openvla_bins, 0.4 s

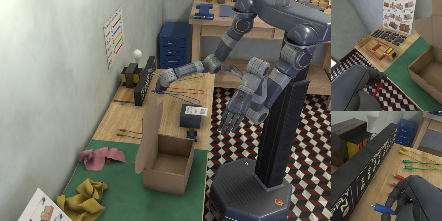R -62 -107 1960, -41 71 58, 15 -57 81, 1, tips 18 34 106, 19 58 108, 6 44 66, -10 41 59, -22 41 53. L 242 42 1302, -18 74 65, 50 -50 70, 96, tips 15 12 123, 21 -106 124, 4 -106 125, -13 -107 122, -28 -104 102. Base. Camera 1089, -1 -82 -57

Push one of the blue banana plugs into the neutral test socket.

113 147 127 128 128 128 1 128 128 128 128 128 128 128 128 128 128 128 128 128 128 128 128 128 128 128 128 128 255 128 128 128 128 128 128 128 128 128 128 128 128 128 128 128 128 128 128
